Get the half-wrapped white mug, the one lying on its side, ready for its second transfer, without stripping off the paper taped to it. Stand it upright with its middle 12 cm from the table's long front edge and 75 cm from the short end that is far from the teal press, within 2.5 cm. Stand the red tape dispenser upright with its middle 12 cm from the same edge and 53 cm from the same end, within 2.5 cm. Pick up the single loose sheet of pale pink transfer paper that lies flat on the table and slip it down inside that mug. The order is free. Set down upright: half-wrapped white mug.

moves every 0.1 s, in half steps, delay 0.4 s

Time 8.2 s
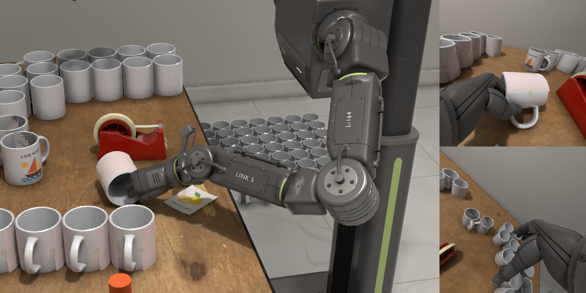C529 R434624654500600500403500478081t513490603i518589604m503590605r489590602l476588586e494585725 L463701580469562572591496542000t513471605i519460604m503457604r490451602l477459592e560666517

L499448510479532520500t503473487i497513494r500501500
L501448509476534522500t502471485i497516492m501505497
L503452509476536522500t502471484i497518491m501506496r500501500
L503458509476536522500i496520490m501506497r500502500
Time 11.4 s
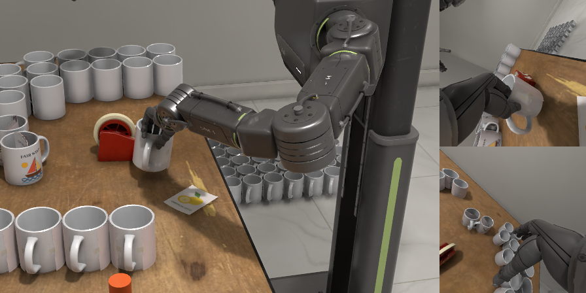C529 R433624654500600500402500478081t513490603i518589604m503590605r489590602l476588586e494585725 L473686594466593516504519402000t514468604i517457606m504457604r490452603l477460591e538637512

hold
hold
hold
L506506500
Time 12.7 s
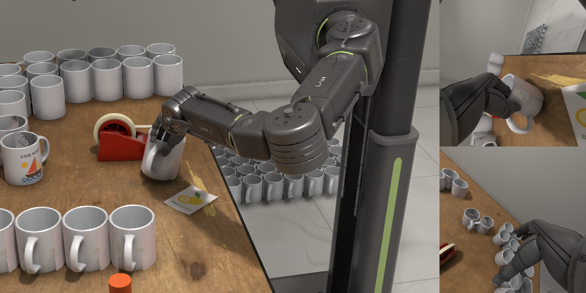C529 R433624654500600500403500478081t513490603i518589604m503590605r489590602l476588586e494585725 L476692596460591512488508401000t513468604i517457606m504457604r490453603l477460591e537639513

Lt499505499i499494501m500493500r500493500l502500500
Lt499513500m501493500r501494499
Lt500513499i498494501r502494499
Lt500516500i499494501m501492501r501493500
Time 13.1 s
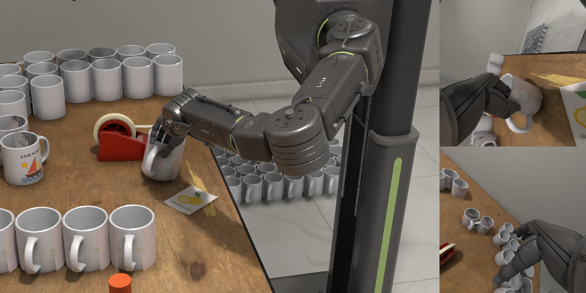C529 R434624654500600500403500478081t513490603i518589604m503590605r489590602l476588586e494585725 L476692596460591512488508401000t513468604i517457606m504457603r490453603l476460591e537639513

L502502501t500506500i500494500m500492501r499496501l502499500
Lt499500501i501494501m500494502
Li501497500
Li501499500m500500501r500501500
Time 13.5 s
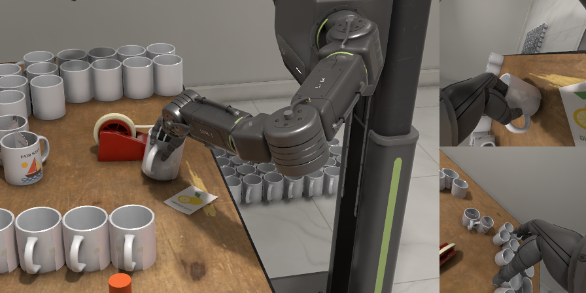C529 R433624654500600500402500478081t513490603i518589604m503590605r489590602l476588586e494585725 L476693596460591513488508401018t512481603i515451607m505450603r491446602l476460591e536639514

Lt500498500
hold
L504500501
hold
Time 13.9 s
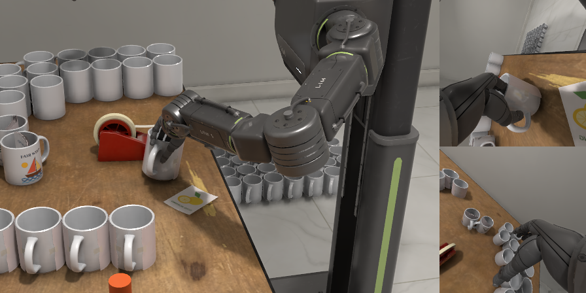C529 R433624654500600500403500478081t513490603i518589604m503590605r489590602l476588586e494585725 L476693596460591513488508401023t511480604i517446607m505445605r490444603l476460591e536639514

hold
L504480501
L506458500
L511428499e508464490
L516410497
L516414497
L516432497m499500500r500499500
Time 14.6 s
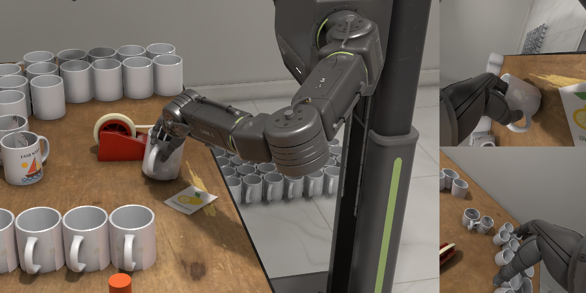C529 R433624654500600500402500478081t513490603i518589604m503590605r489590602l476588586e494585725 L477691596460591512488508401023t511480604i517446607m505445605r490444603l477460591e537638513

L509458497i501499499m499499500
R502500501 Lt500501500i501497499m499499500
L502494501
Li500499499
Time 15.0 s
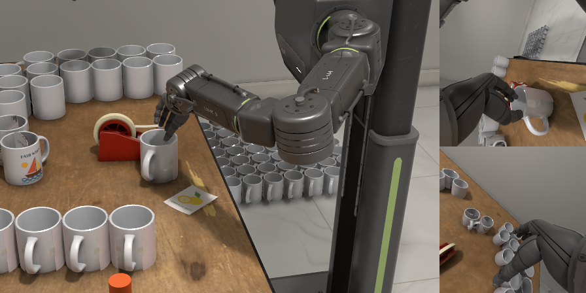C529 R434624654500600500402500478081t513490603i518589604m503590605r489590602l476588586e494585725 L479677595460591512488508401023t511480604i517445607m505445605r490444603l478460591e539632511

hold
hold
L493500515498496499500t501503501i500493500m500493500r500493499l498485502
L481502532496494499500t501509500i500488500m500488500r500488500l499472501
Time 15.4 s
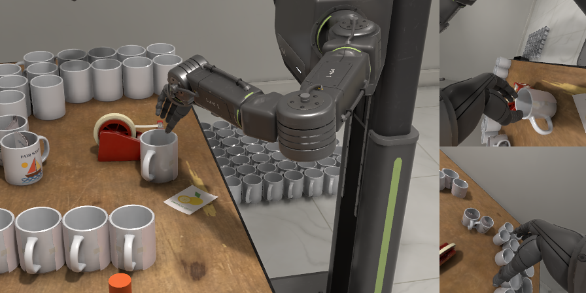C529 R434624654500600500403500478081t513490603i518589604m503590605r489590602l476588586e494585725 L479675595460591512488508401025t511481604i518443605m504444605r490443603l478460591e540631511

L465504556495488496500t501514500i500483500m500483500r500488500l500472501
L450506576496484494500t501517500i500482500m500482500r500485501l501474497
L438508593494480494500t501516500i500485500m500484500r500485500l500484497e393492570
L432510602494480494500i500490500r500487499l501489497e387488587
L435508601493480496500e395492594
